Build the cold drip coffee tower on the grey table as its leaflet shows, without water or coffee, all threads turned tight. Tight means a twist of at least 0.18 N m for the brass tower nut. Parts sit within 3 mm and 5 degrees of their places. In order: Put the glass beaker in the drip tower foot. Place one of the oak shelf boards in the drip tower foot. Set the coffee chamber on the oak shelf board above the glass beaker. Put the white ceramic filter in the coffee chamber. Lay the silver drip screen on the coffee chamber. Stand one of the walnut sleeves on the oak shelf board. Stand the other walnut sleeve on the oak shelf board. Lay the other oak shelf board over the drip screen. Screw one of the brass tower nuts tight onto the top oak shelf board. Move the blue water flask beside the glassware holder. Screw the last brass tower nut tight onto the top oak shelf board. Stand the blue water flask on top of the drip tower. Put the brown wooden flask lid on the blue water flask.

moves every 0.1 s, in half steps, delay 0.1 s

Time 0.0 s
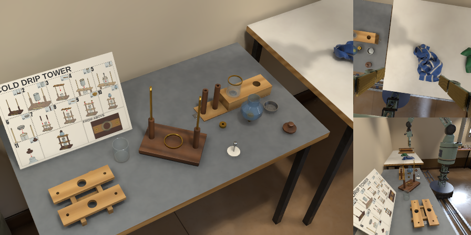C548 R687734589500600500586500550176e701547532

hold
B500503504
B500512516
B500525531
B501537546
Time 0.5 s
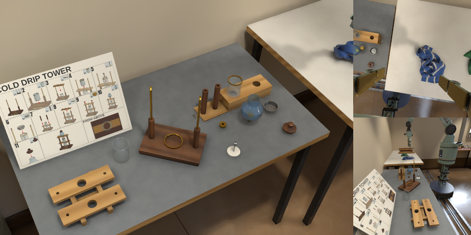C548 R680734586499600500585501553176e698547530

B503547557
B505554566
B508557571
B511557572
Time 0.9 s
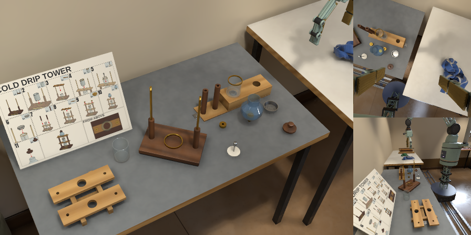C548 R633734564500600500574500567176e664547515

B513554569
B515549562
B515540553
B513529540
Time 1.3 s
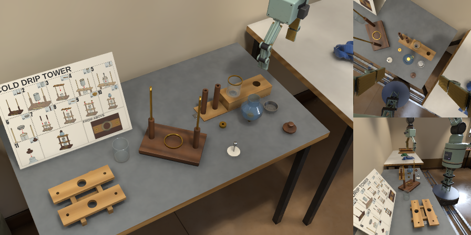C548 R584734535501600501559499581176e622547490

B508518526
B503508511
hold
hold
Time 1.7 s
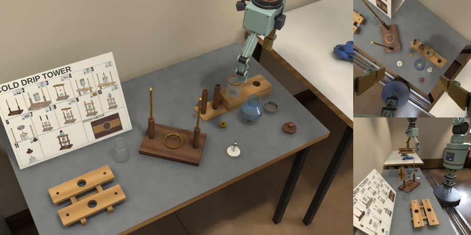C548 R568734523501600501554498584176e606547479

hold
hold
hold
hold
